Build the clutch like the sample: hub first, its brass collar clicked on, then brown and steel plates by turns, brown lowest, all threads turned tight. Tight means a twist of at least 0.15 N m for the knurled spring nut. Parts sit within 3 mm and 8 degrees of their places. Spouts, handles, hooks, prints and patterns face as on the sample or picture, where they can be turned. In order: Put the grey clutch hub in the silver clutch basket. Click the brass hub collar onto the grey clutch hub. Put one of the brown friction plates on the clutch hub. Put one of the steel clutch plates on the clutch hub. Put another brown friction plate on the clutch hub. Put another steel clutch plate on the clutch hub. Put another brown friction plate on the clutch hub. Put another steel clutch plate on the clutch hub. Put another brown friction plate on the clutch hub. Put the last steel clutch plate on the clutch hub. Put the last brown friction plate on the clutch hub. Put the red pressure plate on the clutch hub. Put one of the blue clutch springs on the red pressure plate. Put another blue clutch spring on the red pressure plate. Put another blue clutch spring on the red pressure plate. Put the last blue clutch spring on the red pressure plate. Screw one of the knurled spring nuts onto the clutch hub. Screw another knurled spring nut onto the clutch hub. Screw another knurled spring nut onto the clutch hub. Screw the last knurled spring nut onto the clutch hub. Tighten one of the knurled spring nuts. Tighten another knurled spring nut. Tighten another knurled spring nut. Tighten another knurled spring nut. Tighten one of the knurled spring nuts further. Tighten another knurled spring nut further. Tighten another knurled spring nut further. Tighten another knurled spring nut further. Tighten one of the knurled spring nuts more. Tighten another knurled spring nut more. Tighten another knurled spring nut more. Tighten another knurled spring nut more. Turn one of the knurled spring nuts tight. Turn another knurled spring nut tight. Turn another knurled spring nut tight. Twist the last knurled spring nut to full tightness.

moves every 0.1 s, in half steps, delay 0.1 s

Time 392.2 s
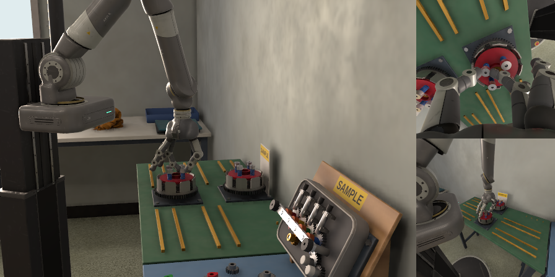C513 R477618666500600500404500527014t500480675i530601674m500517677r470598675e446459639

Ri500496502
R498496500500520498500
R498496500500550500500e494492527
R498498500500578500500
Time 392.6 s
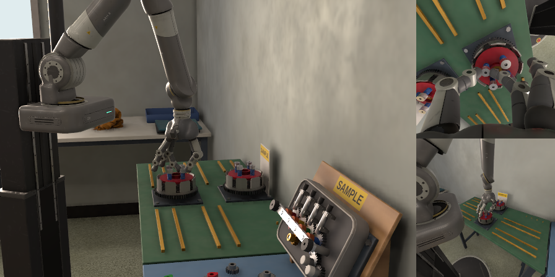C513 R477618666500600500408500538014t500480675i530596676m500517677r470595676e445459640

R500498502500598500500
R500498502500610500500
R500498502500612500500
R500496502500612500500
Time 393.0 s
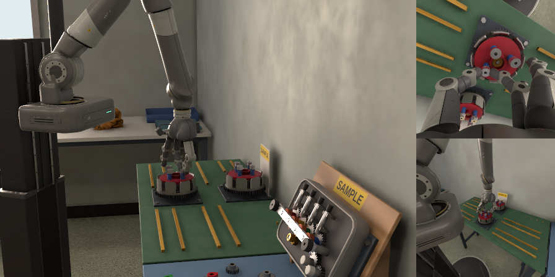C513 R477618666500600500449500586014t500480675i530595676m500517677r470595676e444457648

R500498502500612500500
R500498502500612500500
R500496502500612500500
R500498502500612500500
